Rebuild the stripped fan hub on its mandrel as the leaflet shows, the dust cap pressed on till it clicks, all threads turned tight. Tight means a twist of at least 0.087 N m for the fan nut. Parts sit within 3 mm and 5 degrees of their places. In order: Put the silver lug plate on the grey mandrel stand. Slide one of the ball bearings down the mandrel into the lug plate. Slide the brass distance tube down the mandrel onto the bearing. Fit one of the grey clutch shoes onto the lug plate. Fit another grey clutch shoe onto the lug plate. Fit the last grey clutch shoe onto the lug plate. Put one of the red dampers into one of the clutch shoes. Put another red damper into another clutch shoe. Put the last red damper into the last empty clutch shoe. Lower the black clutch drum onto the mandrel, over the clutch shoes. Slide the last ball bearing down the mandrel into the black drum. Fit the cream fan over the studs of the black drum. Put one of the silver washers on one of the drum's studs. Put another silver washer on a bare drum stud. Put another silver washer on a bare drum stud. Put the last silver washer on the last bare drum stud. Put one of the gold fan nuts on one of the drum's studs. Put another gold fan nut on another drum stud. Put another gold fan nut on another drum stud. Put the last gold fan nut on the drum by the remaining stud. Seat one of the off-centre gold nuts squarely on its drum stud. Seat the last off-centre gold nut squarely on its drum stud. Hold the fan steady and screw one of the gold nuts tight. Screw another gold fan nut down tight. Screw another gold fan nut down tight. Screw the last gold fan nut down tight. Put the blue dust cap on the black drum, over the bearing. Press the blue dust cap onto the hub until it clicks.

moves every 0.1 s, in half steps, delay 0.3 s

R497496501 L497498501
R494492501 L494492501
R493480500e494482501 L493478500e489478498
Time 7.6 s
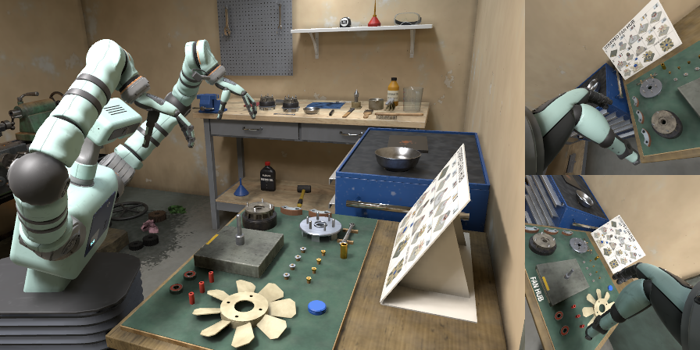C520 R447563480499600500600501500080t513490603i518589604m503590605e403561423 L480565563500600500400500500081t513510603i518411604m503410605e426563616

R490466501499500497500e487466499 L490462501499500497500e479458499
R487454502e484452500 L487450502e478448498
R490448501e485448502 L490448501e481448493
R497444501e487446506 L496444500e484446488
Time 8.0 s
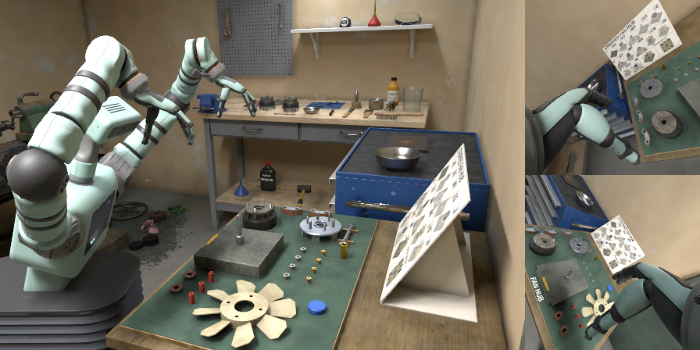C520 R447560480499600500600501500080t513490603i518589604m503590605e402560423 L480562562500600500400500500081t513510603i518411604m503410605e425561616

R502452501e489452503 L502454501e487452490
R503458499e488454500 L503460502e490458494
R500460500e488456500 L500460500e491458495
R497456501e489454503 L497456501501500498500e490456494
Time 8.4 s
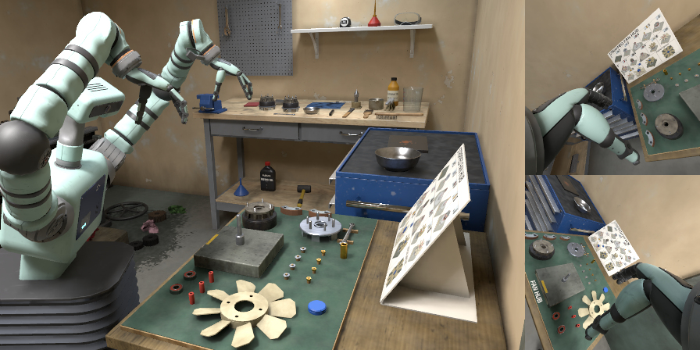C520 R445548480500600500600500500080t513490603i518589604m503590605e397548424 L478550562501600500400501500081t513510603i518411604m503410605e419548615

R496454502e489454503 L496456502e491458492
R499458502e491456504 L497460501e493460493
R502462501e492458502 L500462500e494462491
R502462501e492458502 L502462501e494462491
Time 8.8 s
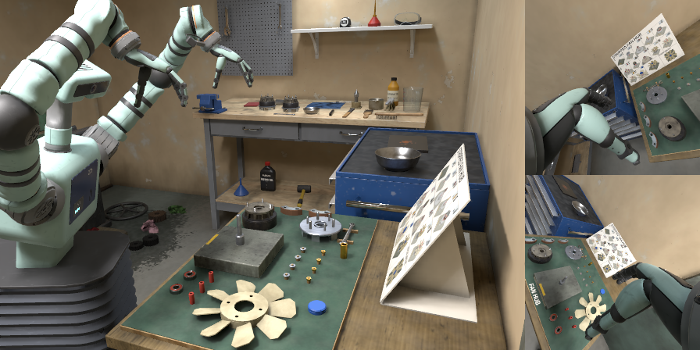C520 R446539480500600500600500500080t513490603i518589604m503590605e394537424 L479541562501600500400501500081t513510603i518411604m503410605e416538613

R502462501e493460503 L502462501e495462492
R500462500e494460501 L501464503e495464492
R500462500500500500500e493460503 L499464502499500502500e496466491
R502468501e496462502 L500470500e500470493
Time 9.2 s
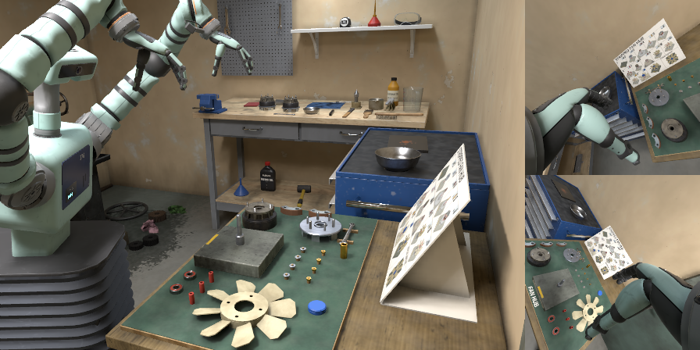C520 R446531480500600500600500500080t513490603i518589604m503590605e392527425 L479533562501600500400501500081t513510603i518411604m503410605e414528612

R502480501e498472499 L502482501e501478498
R502492501500500500500e501486498 L502494501
L502500501
hold
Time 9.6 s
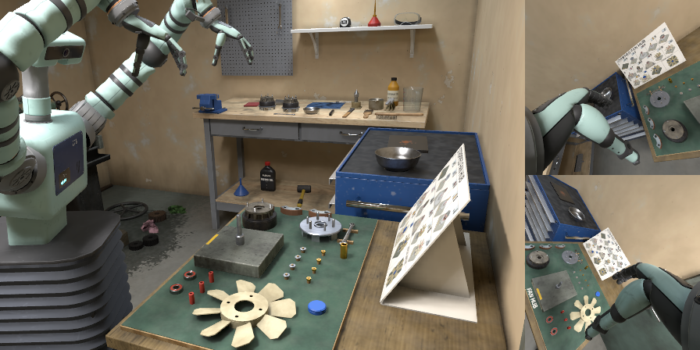C520 R447524480500600500600500500080t513490603i518589604m503590605e390518425 L480526562500600500400500500081t513510603i518411604m503410605e413520610

hold
hold
B501500499
B506503491
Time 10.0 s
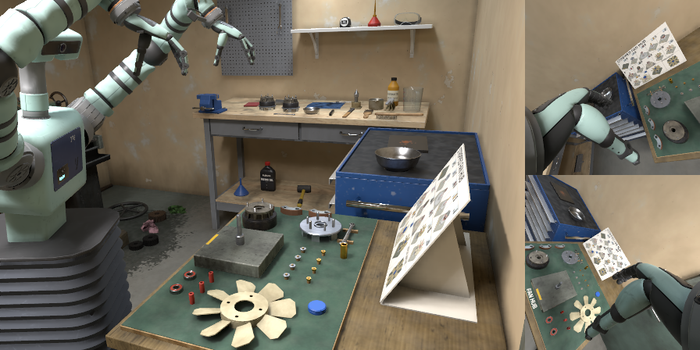C520 R448524480499600500600501500080t513490603i518589604m503590605e390516425 L481527563500600500400500500081t513510603i518411604m503410605e413519611

B516509476
B526515461
B535519448
B542521439
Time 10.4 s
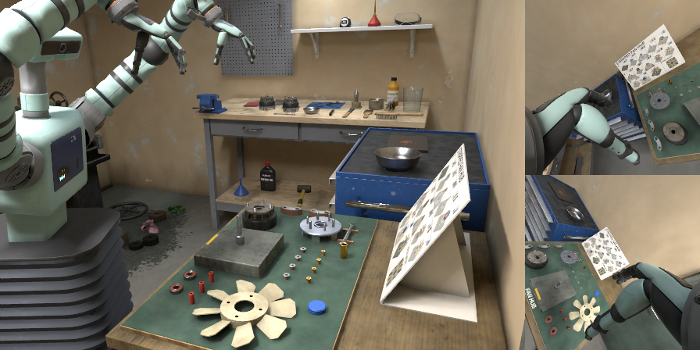C520 R447523478500600500600500498080t513490603i518589604m503590605e390516425 L482526560501600500400501502081t513510603i518411604m503410605e415519610

B546523434
B546523434
B542521439
B535517449
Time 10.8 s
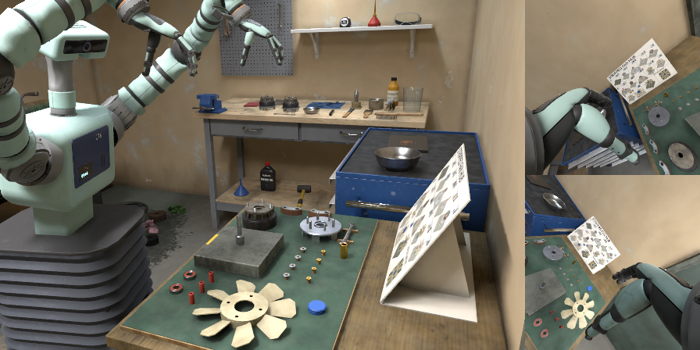C520 R455524471500600500598500481080t513490603i518589604m503590605e388516426 L503527545500600500402500519081t513510603i518411604m503410605e441519606

B526513462
B515508477
hold
hold
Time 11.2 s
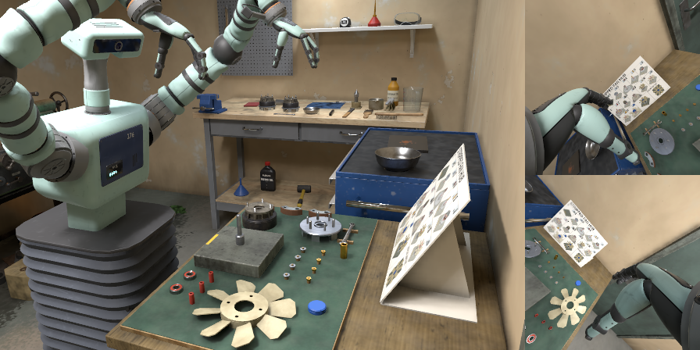C520 R462524459499600500593501464080t513490603i518589604m503590605e387516428 L522527525500600500407500536081t513510603i518411604m503410605e472519595

hold
hold
hold
hold
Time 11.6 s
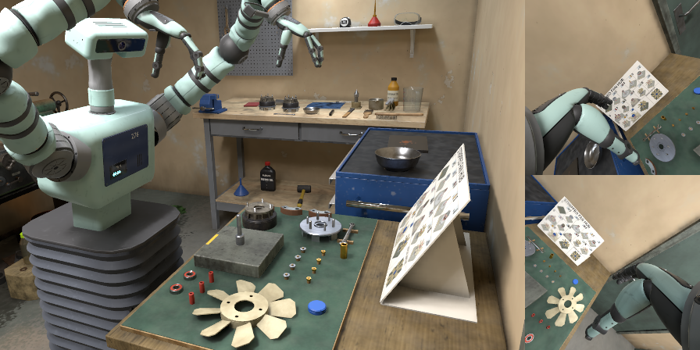C520 R460523458500600500592500462080t513490603i518589604m503590605e386516428 L522526521500600500408500538081t513510603i518411604m503410605e478519592

hold
hold
hold
hold
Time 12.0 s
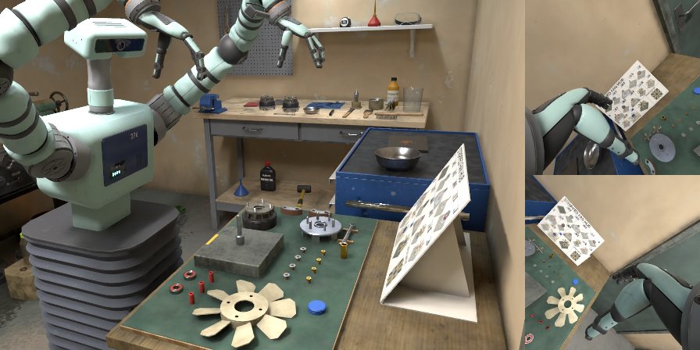C520 R461524457499600500592501462080t513490603i518589604m503590605e386516428 L523527521500600500407500538081t513510603i518411604m503410605e478519591

hold
Li499500500m500511500
Li497500500m500533492
Li496500500m501548473
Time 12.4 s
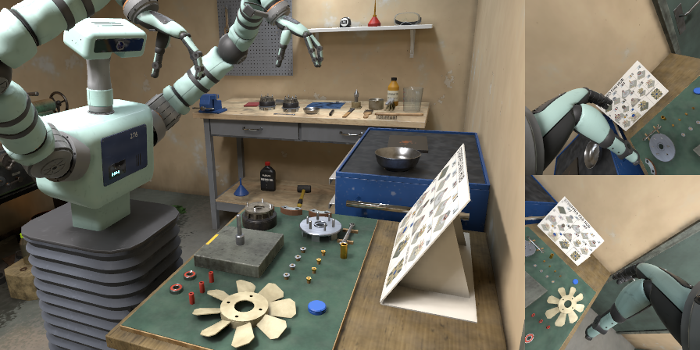C520 R460524458500600500592500462080t513490603i518589604m503590605e386516428 L522526521500600500407500538081t513510603i518411604m503410605e478519591

Li496500500m502540461
Lm502520466
hold
Lm500501493
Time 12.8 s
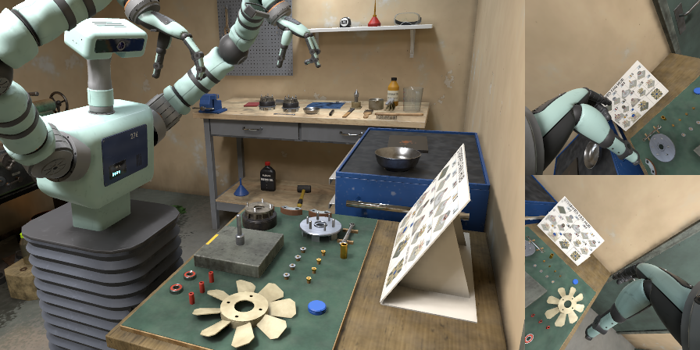C520 R461524457500600500592500462080t513490603i518589604m503590605e386516428 L523526521500600500407500538067t513510603i515411604m504452589e478519591

hold
hold
Ri499500500m500489500
Ri497500500m500467492
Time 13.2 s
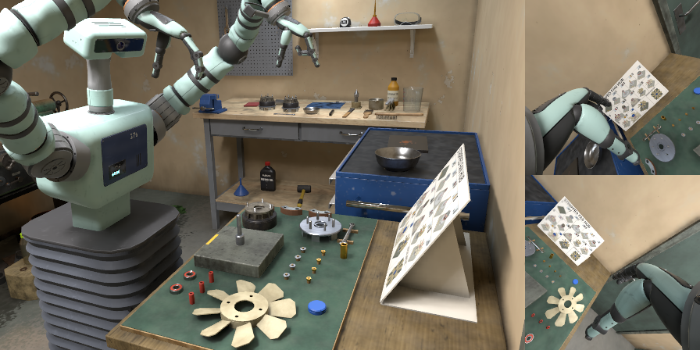C520 R461524457500600500592500462080t513490603i518589604m503590605e386516428 L523526521500600500407500538060t513511603i513412604m505463563e478519591

Ri496500500m501452473
Ri496500500m502460461
Rm502480466
hold
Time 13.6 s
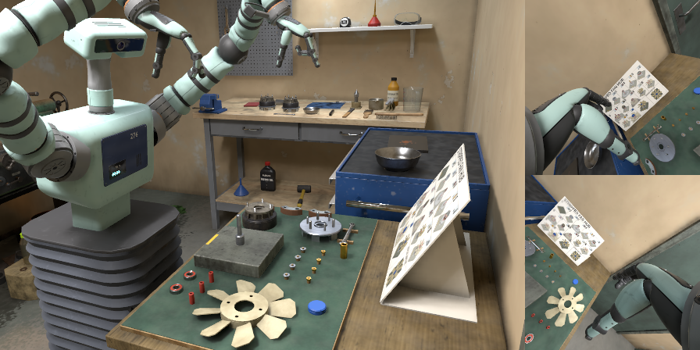C520 R461524457500600500592500462076t513490603i516589604m503567602e386516428 L523526521500600500407500538060t513511603i513412604m505463562e478519591

Rm500499493
hold
R503506507t500504501i500495501 L500506504t500496501i500505501
R516524517503500499500t500510501i500490501 L505528510497500501500t500490501i500510501
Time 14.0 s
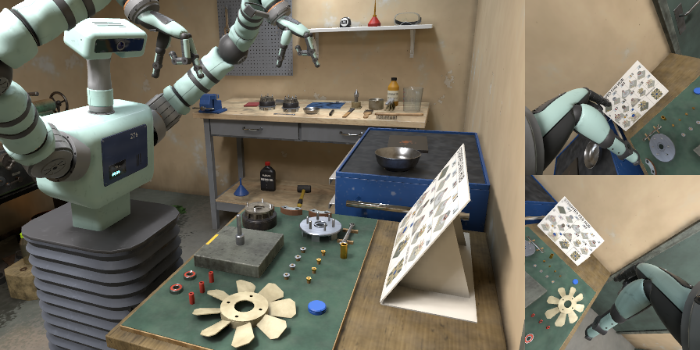C520 R461524457500600500592500462060t513490603i513588604m505537564e386516428 L523526521500600500407500538060t513511603i513412604m505463562e478519591

R532544529504500498500t500512501i500488501 L510554518493500503500t500488501i500512501
R546564540507500497500t500513500i500491499 L516576524492500505500t500487500i500509499
R552574546507500497500t500512500i500492499 L520588529491500504500t500488500i500508499
R552576546507500497500t500503500i500499500 L520592529491502504500t500497500i500501500
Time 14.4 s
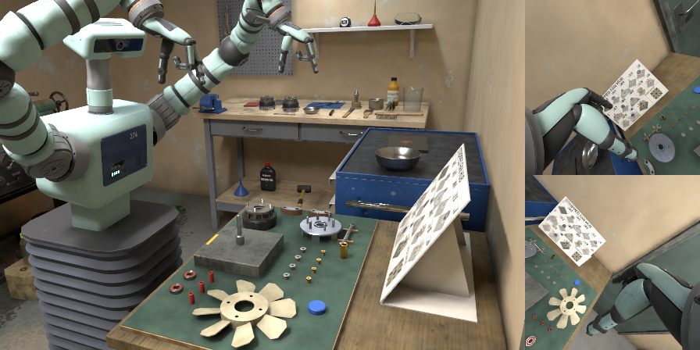C520 R463528459500600501592500462049t513496605i513579606m505537562e388517428 L523531522500600498407500538050t513504604i513421606m505463562e480521594

R551576547508500495500t500513499i500488499m500500498 L518592528492502505500t500487499i500512499m500500498
R549576546508500495500t500503500i500496500m501500500 L518590528492500505500t500497500i500504500m501500500
R550576545509500496500t500508499i500491499m500500499 L517590527491500504500t500492499i500509499m500500499
R550578545509500496500t500499500i500502500m500500501 L517592527491500504500t500501500i500498500m500500501
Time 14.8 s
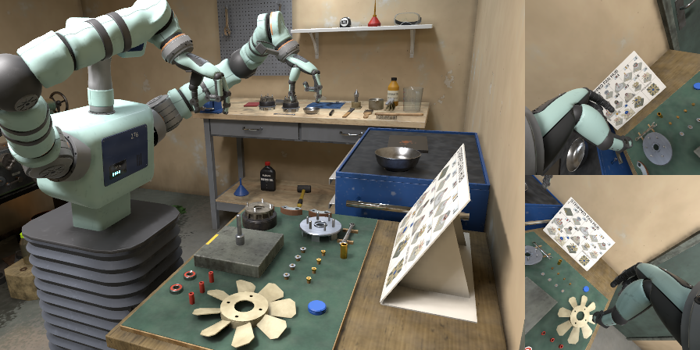C520 R475545469502600506592501462035t513507605i513572606m505537562e398521427 L528551527497600492408500539035t513493605i513428606m505463562e485531606

R551578543508500495500 L519592526491500504500
R553576544508500495500 L519592526491500504500
R553576544508500495500t500498500 L518592525491500504500
R551578543508500495500 L517592527491500504500t500501500
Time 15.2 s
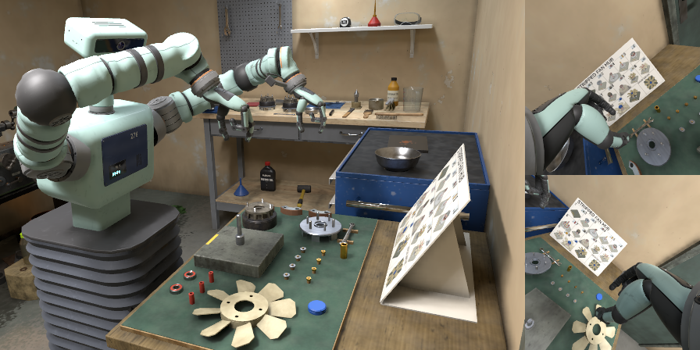C520 R487563480504599512592501462025t513513604i513565605m505537562e410528429 L532573533494599485408500538025t513487604i513435605m505463562e487543616

R551578543508502495500 L518592528492502505500
R551578543508502495500 L519592526492502505500
R551578543509500494500 L518592525492500502500
R551576543507500493500 L516590524492500502500e497540512
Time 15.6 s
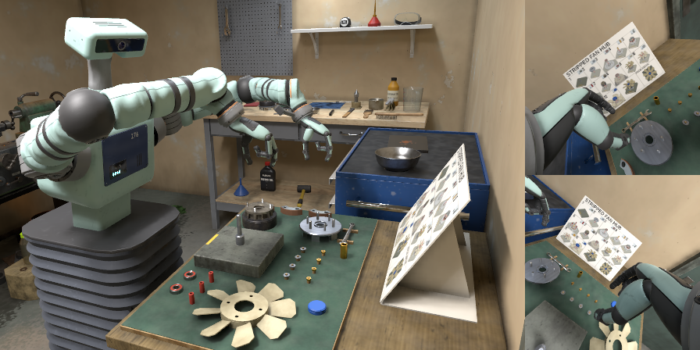C520 R499581490506598517592501461028t513511604i513567605m505537562e424537433 L537594539491597479408500539028t513488604i513433605m505463562e487554624

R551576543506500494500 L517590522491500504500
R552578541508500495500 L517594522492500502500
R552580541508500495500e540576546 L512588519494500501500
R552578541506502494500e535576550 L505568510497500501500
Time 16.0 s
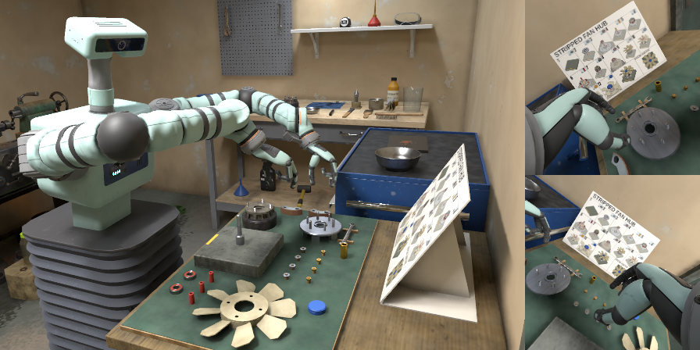C520 R511598500509597523592501461028t513511604i513567605m505537562e435549441 L542615544488595473408500539028t513489604i513433605m505463562e486564628

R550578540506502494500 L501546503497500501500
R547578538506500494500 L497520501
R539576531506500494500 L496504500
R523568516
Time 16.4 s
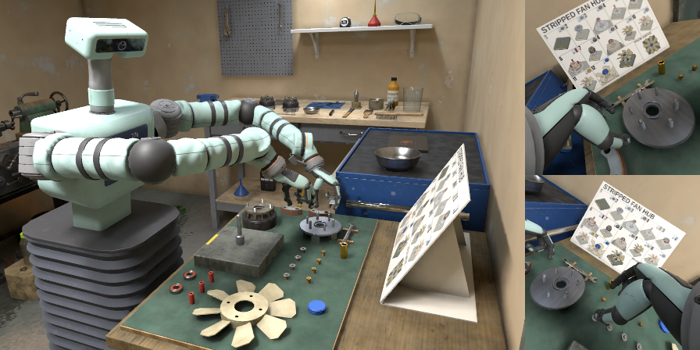C520 R523617510511595528592501461028t513511604i513567605m505537562e444564451 L544633547486594469408500540028t513489604i513433605m505463562e486574629

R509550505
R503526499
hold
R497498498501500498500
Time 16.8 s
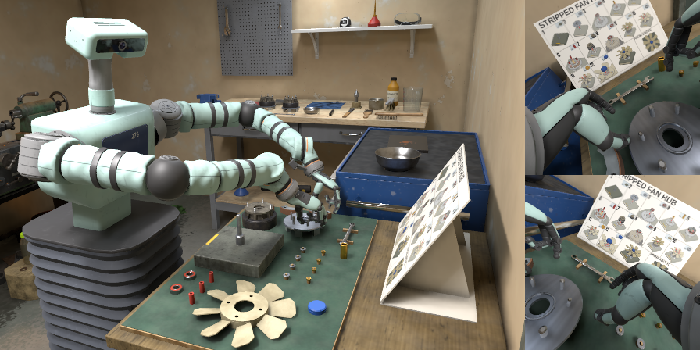C520 R531633516512594531592501461028t513511604i513567605m505537562e448577462 L544635547486594468408500540028t513489604i513433605m505463562e486576629

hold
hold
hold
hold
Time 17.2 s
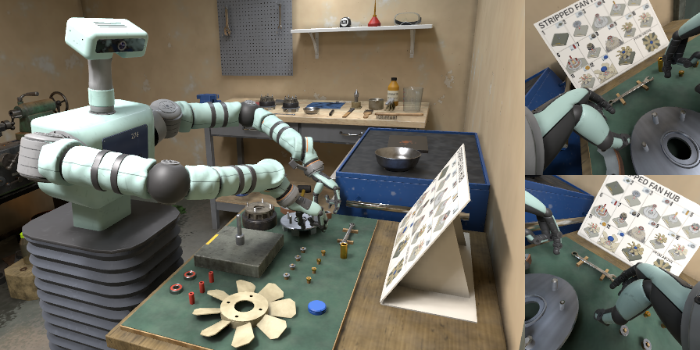C520 R531635516513594531592500461028t513511604i513567605m505537562e448579463 L544635547486594468408500540028t513489604i513433605m505463562e486576628

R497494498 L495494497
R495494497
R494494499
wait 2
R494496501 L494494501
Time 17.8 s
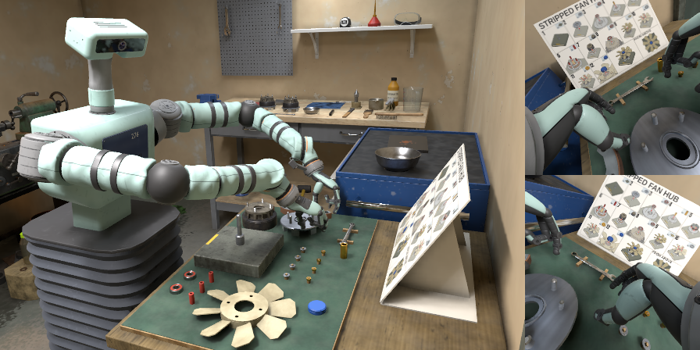C520 R531635516513594531592500461028t513511604i513567605m505537562e448579463 L544635547486594468408500540028t513489604i513433605m505463562e486576628

R482492510 L479490511501498498500
R466486521500498500500 L462484524
R449478534500496500500 L445478537500496500500
R442478542500496500500 L436478543
R454498533e502484504 L450496532500498500500
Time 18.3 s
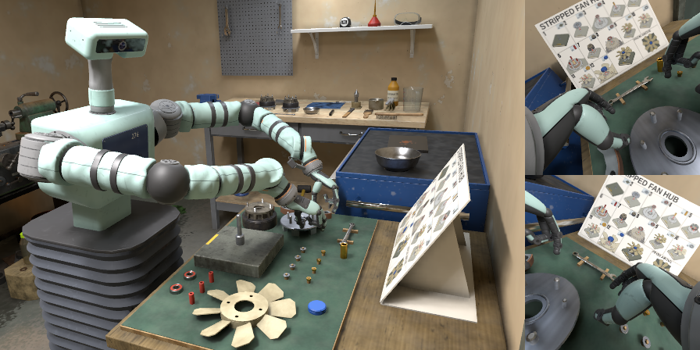C520 R529635517513594532592500461028t513511604i513567605m505537562e448578462 L543635548487594469408500539028t513489604i513433605m505463562e485575630

R473516517e502496508 L470518519
R490516505 L487518506501498503500
R497508501 L497508501
hold
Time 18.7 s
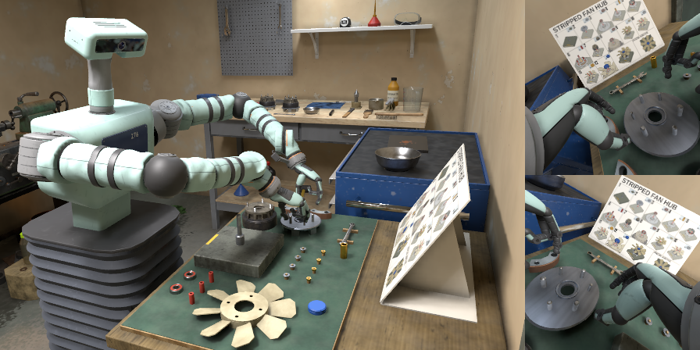C520 R519632525513594531593499463028t513511604i513567605m505537562e448574461 L531632556489594468407501537028t513489604i513433605m505463562e478570640

hold
hold
L497496498
R497500498 L497500498
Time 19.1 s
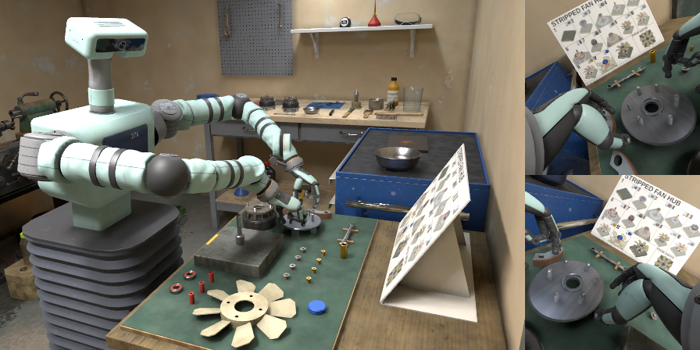C520 R518635526512594532593500463028t513511604i513567605m505537562e448575462 L530635557488594468407500536028t513489604i513433605m505463562e477571641

R497514498 L498514499500502500500
R497528498500498500500 L499528497
R497534501 L498534496
R497532501e501518510 L497530498
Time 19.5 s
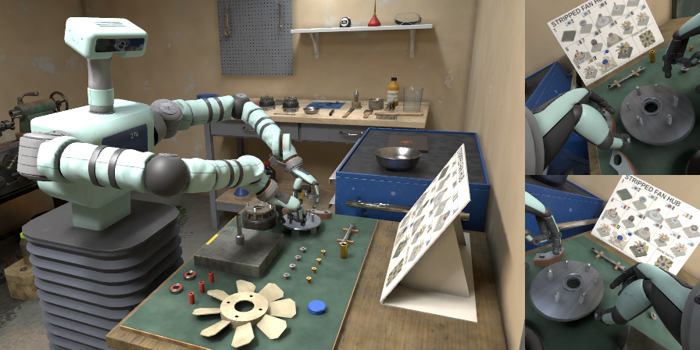C520 R518635526513594532593500463028t513511604i513567605m505537562e448575462 L530635557488594468407500536028t513489604i513433605m505463562e477571641

R500518504e505504515 L494518494
R501504510e506496518 L493504489
R501498510e504496517 L491498488
R501496510 L491496488
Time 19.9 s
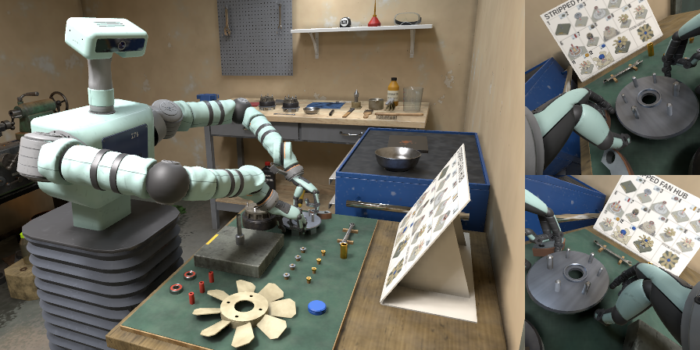C520 R518643526512594532593500464028t513511604i513567605m505537562e448579463 L530642557487594468407500537028t513489604i513433605m505463562e478576640

hold
R499496502 L496496495
hold
hold
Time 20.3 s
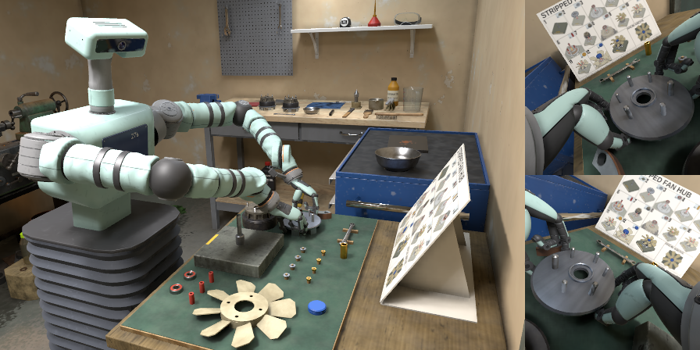C520 R519644528512594532593500464028t513511604i513567605m505537562e449578466 L529644555487594468407500537028t513489604i513433605m505463562e479577639

R496496502 L496496495
R498496503i501500501
L496496495i501500501
Rt500501501
Ri502498500
Li502501500
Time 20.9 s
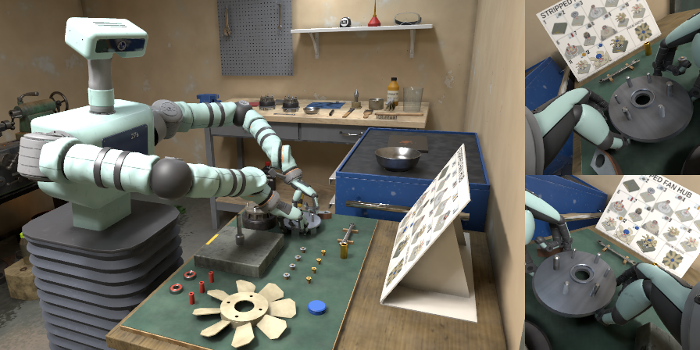C520 R519644529512594532593500463029t512511604i512568605m505537562e449578467 L529644554487594468407500536029t513489604i512432605m505463562e479577638

Rt501505500i502497500 L495494497
R496488502t501509499i501493500m500500498 L495488497i502502500
R496476502t501512498i501490499m500500497 L496478495i502502500
R497464501t501508499 L494464494t501500501
R496454500501500498500t502502500i502496500m500500497 L493454493i502502500
R486442496501502498500t502499500i501500500m500500497 L488442488500504500500
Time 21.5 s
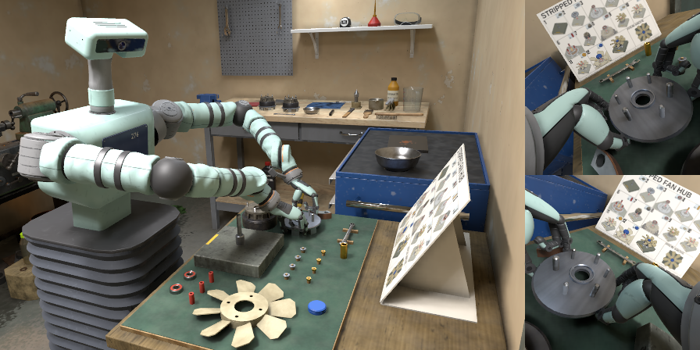C520 R519643529512594532593500463026t512513605i512567605m505537562e449578466 L529643555487594468407500536029t512489604i512432605m505463562e479577639

R478432489500504500500t502498500i501501500 L482430480500508500500t502498500
R465432481500508500500t502498500i501502500 L472430469500512500500t502500500i501502500e506466490
R451438472500514500500t502498500m500500501 L462438458500514500500t502495500i501506500m500500499
R442448464499516502500t502498500i501502500m500500502 L454448448498518499500t502491499i501510499m500500497
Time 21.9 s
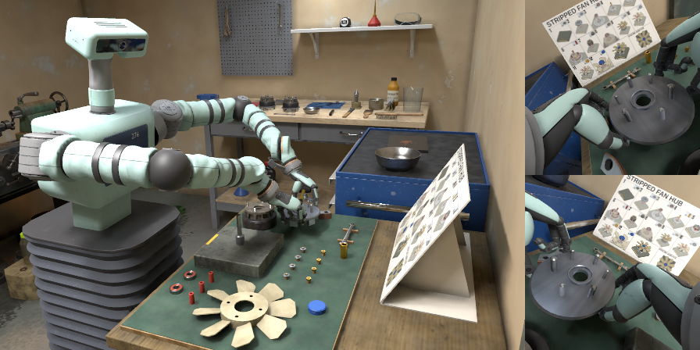C520 R518634528513594532593500462021t511516604i512563605m505537558e449572464 L529634554487594468407500537030t511490605i513432605m505463562e479572639

R436458459499518502500t503504500i501497500 L450456444498522499500
R435460458500520500500t503505500i501497500m500500502e481468462 L451460442500522500500t502495499i501505499m500500497
R435462458500520500500m500500502e478468463 L449462441500520500500t502496500i500501500m500500497
R435462458501520503500 L448462440500520500500t502499500i500499500
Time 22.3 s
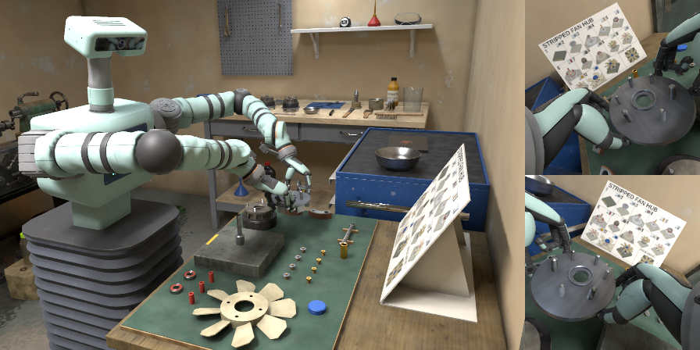C520 R509622522517594530588499453025t510513604i512566605m505537558e446560456 L522622546484594470411500546028t511489605i513435605m505463561e480566638

R434460459499520502500t503503500 L447458442500522500500t502500500i500498500
R432462461499520502500m500500501 L445460440500522500500
R434464459499520502500 L445460440499522502500t503501500i501499500m500500501
R435464458499520502500 L446462439499522502500i501499501m500500502
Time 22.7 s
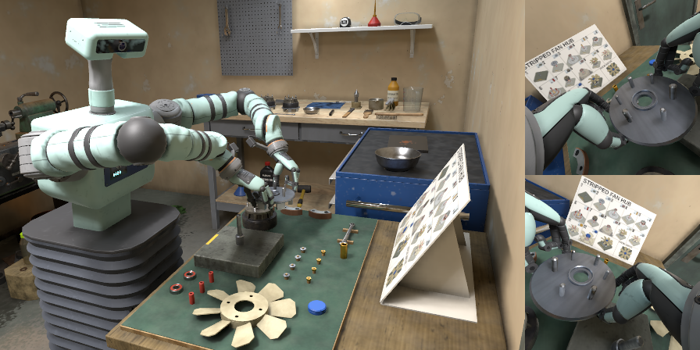C520 R495614512521594528580500440023t510515604i512565605m505537560e440552447 L512615534480594473419500559023t510486604i512437605m505463557e484565632

R436468459499520502500 L446466439500520500500i501499501m500500503e522486448
R441486462499520502500 L448486443500518500500t503501500
R449508469499516502500 L455508451500516500500
R469522481500510500500 L471522471500512500500m500500501
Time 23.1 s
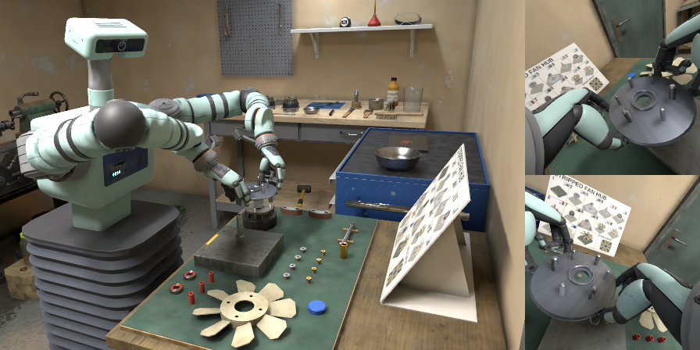C520 R481607503525594524570500429023t510515604i512565605m505537561e433543441 L501607522476594476430500572026t510487604i512435605m505463558e489564623

R487526494 L486524489
R497516501 L493516496m500500501
R499504502 L494506499i501500500
hold
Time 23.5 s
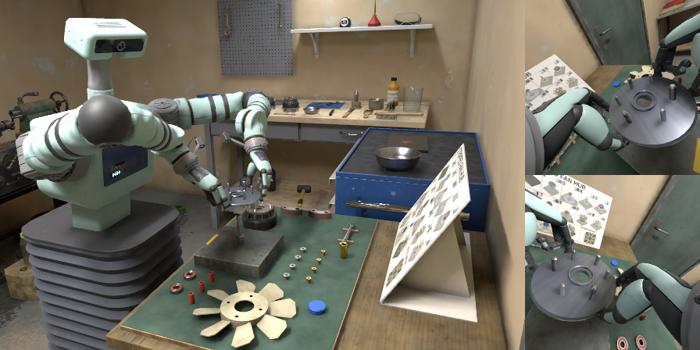C520 R471608495527594522561500421023t510515604i512565605m505537561e430541438 L492608512473594480439500579027t510488604i512434605m505463560e492565614

R496498502
hold
Lt503498501i500504500
R502496501
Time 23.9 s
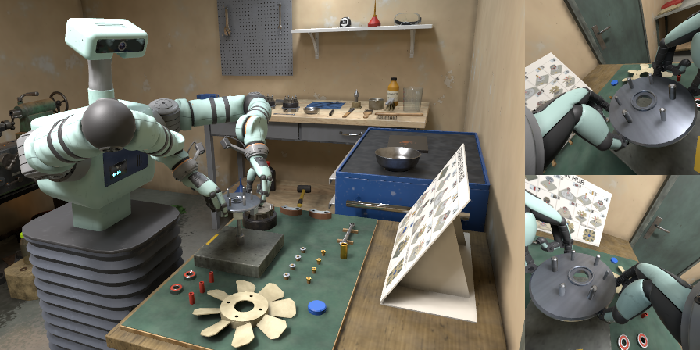C520 R470611495527594521561500421023t510515604i512565605m505537561e430542438 L492611512473594480439500580028t510488604i512433605m505463561e492567614

R503496499 L496496500499498502500
R504496498500496500500 L497498498499496502500t503500500i501499500
R504498498 L497498498500496500500
R502498497498496499500 L497500498501496498500
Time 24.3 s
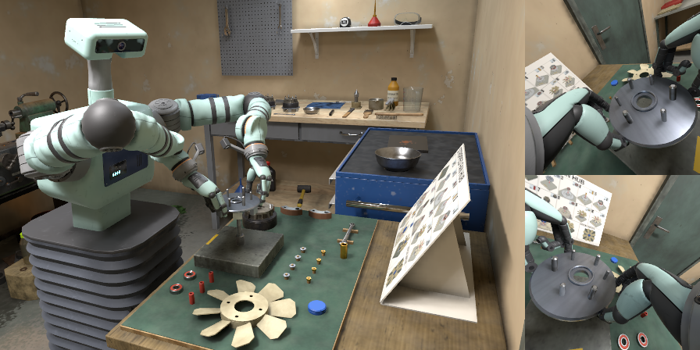C520 R470611495527594521561500421023t510515604i512565605m505537561e431543438 L492611511473594480439500580027t510489604i512434605m505463561e492567614

R501502498 L496504500t503497500i501504500
R499508502 L496508500
R499512502 L496510500
R501514503e508506502 L496514500t503500500i500499500
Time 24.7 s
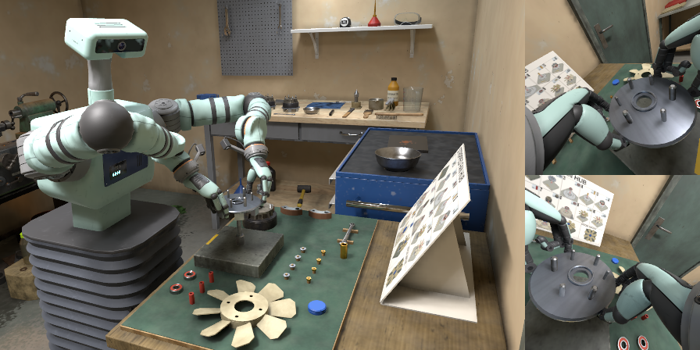C520 R471612494526594521563500422023t510515604i512565605m505537561e430543437 L492612511474594479437500578029t510489604i512433605m505463561e492567613

R499524502e512502512 L494526499
R499536502e516502517 L494536499
R499544502e517508518 L496542500t503497500i501504500e501520498
R499544502e519510519 L497546498e499536494
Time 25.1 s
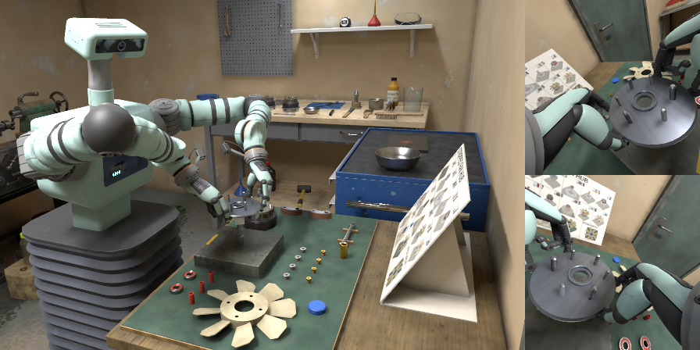C520 R471615494526594521564500423023t510515604i512565605m505537561e431544437 L492615511474594479437500577027t510489604i512434605m505463561e492569613

R499544502e518510520 L497544498e498540496
R499542502e518518516 L494544499
R499530502e515510518 L494532499
R499520502e511500516 L494522499
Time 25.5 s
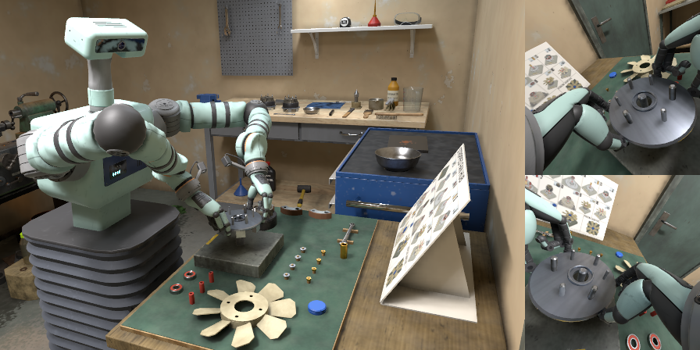C520 R471625494527594521564500423023t510515604i512565605m505537561e435546442 L492625511474594479437500578028t510489604i512434605m505463561e492575613

R499512502e508496517 L494512499
R499510502e507500511 L496510500
R499504502e505500508 L496504500t503500501i501499500
Re502500504
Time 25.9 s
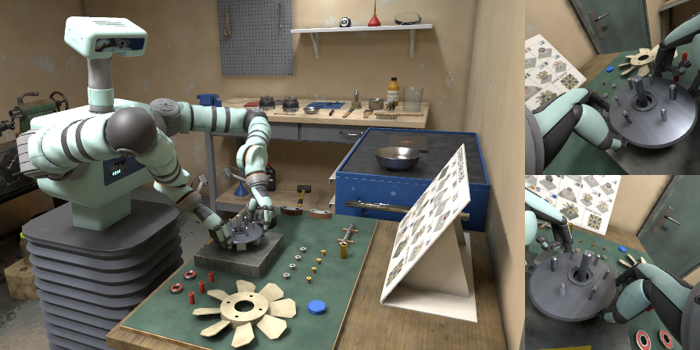C520 R471633494527594521564500423023t510515604i512565605m505537561e438547446 L492633511474594479437500578027t510489604i512434605m505463561e492580613

R499498502 L497498498
hold
hold
hold
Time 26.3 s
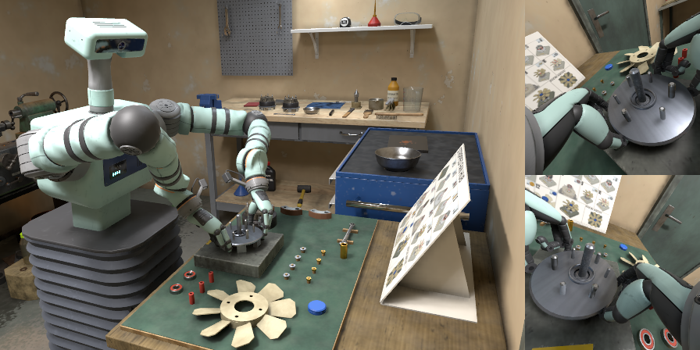C520 R471635494527594521563500423021t511517604i513565605m505537561e439547448 L492635511474594479437500577028t511488605i512433605m505463561e492582613

R491496492i500499500e496488495 L506496506t502499500
R483494485t501499500i500501500m500500501e494476501 L514494511t502500500i500499500m500500501
R484480488t501495500i500504500e489470503 L512480512t501501500i500498500
R489464495t500492500i500505500m500500501 L506464506t501502500m500500501
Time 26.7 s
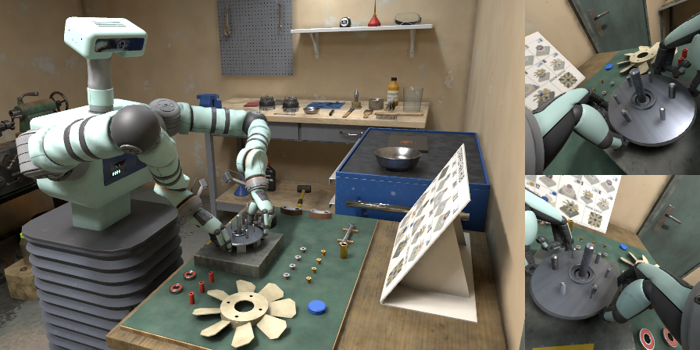C520 R471635494527594521563499423021t511517604i512564605m505537561e439547448 L492635511474594479437500577028t510489605i512433605m505463561e491582612

R494454499i500504500 L501454503i500498500
R498452499 L498450499t500502500
R498468499 L497466498
R497484501 L496484500
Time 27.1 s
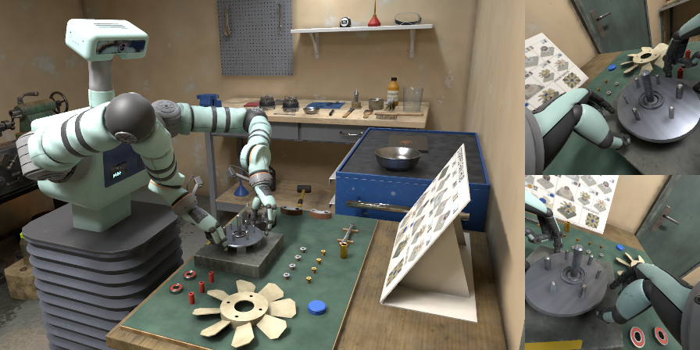C520 R469631492527594521564499423026t513513604i513567605m505537562e437541448 L495631513474594479437500578029t512489605i513432605m505463562e492579615

hold
hold
hold
hold
